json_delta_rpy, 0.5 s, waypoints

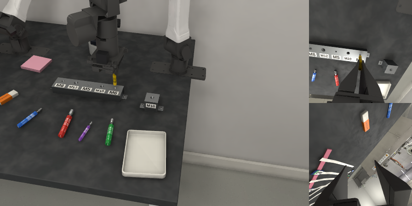R 292 -302 106, 75 3 -66, 43 74 53, 75. L 235 117 86, 1 0 -100, 6 100 0, 8. Camera 916 328 585, -74 -9 -66, -16 99 4

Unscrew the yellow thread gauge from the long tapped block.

{"right": {"position": {"x": 0.0, "y": 0.1, "z": 0.0}}, "left": {"position": {"x": 2.6, "y": -4.8, "z": 0.2}, "rotation": {"roll": -0.4, "pitch": 0.4, "yaw": 62.8}, "grip": 0.00}}
